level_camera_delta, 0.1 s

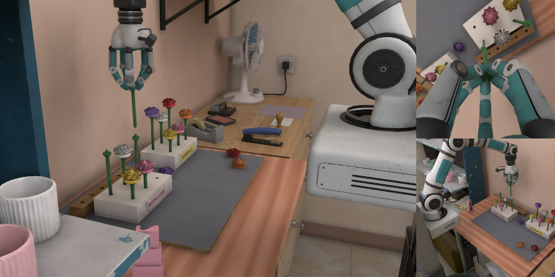R -187 207 1039, -1 100 0, -96 -1 29, 14, tips 0 -14 146, 15 -5 146, 10 13 146, -9 11 146, -13 -4 145. Base. Camera 521, 0 32 95, 100 -1 0

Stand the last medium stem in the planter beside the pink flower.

R545522495500501499486t500515492i479507487m488483488r515482486l516505490
